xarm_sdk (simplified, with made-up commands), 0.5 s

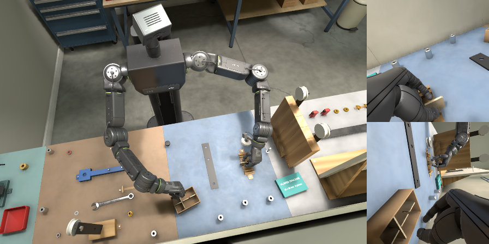R 664 6 93, 56 22 -80, -27 96 8, 5, tips 13 27 104, 13 52 105, 5 36 62, -8 34 55, -18 32 50. L 549 361 35, 1 -42 -91, -100 -1 0, 7, tips 12 -25 105, 13 -53 105, 5 -37 62, -8 -34 55, -18 -33 50. Base. Camera 827 41 1098, -48 4 -88, 17 98 -5
right.set_servo_cartesian([664.2, 5.8, 93.2, 174.5, 36.8, -167.7])
right.set_gripper_position(49)
right.move_thumb(12.5, 27.0, 104.1)
right.move_index(13.2, 52.2, 105.3)
right.move_middle(5.1, 36.5, 62.1)
right.move_ring(-7.9, 33.9, 55.1)
right.move_little(-17.8, 32.5, 49.7)
left.set_servo_cartesian([548.6, 361.2, 34.7, -179.7, -25.0, -89.7])
left.set_gripper_position(78)
left.move_thumb(12.5, -24.8, 104.6)
left.move_index(13.0, -52.9, 105.2)
left.move_middle(5.3, -36.7, 62.2)
left.move_ring(-8.5, -33.9, 55.2)
left.move_little(-18.1, -32.8, 49.6)
base.move(0.0, 0.0, 0.0)

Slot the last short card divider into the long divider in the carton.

right.set_servo_cartesian([664.2, 6.0, 93.3, 174.4, 36.9, -167.6])
right.move_thumb(12.5, 26.9, 104.1)
right.move_index(12.6, 52.5, 105.4)
right.move_middle(5.1, 36.2, 61.3)
right.move_ring(-7.9, 34.0, 54.7)
right.move_little(-17.3, 32.4, 49.0)
left.set_servo_cartesian([549.0, 360.1, 35.6, -179.7, -25.0, -89.7])
left.set_gripper_position(0)
left.move_thumb(12.5, -30.8, 104.6)
left.move_index(13.0, -48.8, 105.2)
left.move_middle(5.2, -36.3, 61.4)
left.move_ring(-8.5, -34.0, 54.5)
left.move_little(-17.9, -32.9, 49.6)
